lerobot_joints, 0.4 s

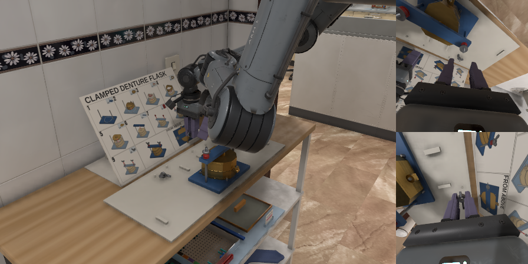R joints 30 -12 -16 38 4 -70 106, 539 -61 87, -1 0 -100, 100 0 -1, 17. L joints 8 19 -46 105 -35 -89 104, 376 74 195, 31 11 -94, -36 93 -1, 38. Torso joints 727. Base. Camera -168 791 633, 56 -70 -44, -78 -62 -1
{"right_j1.pos": 30.0, "right_j2.pos": -11.6, "right_j3.pos": -16.3, "right_j4.pos": 37.9, "right_j5.pos": 4.5, "right_j6.pos": -70.3, "right_j7.pos": 105.8, "right_grip.pos": 18, "left_j1.pos": 7.6, "left_j2.pos": 19.0, "left_j3.pos": -46.4, "left_j4.pos": 105.2, "left_j5.pos": -35.3, "left_j6.pos": -88.8, "left_j7.pos": 104.3, "left_grip.pos": 41, "t1.pos": 727.0, "forward.pos": 0.0, "left.pos": 0.0, "turn_left.pos": 0.0}

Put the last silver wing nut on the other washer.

{"right_j1.pos": 30.0, "right_j2.pos": -11.4, "right_j3.pos": -16.7, "right_j4.pos": 38.2, "right_j5.pos": 4.5, "right_j6.pos": -70.3, "right_j7.pos": 105.6, "right_grip.pos": 0, "left_j1.pos": 9.2, "left_j2.pos": 15.0, "left_j3.pos": -38.7, "left_j4.pos": 95.3, "left_j5.pos": -40.9, "left_j6.pos": -83.5, "left_j7.pos": 93.6, "left_grip.pos": 64, "t1.pos": 727.1, "forward.pos": -0.1, "left.pos": 0.1, "turn_left.pos": 0.0}
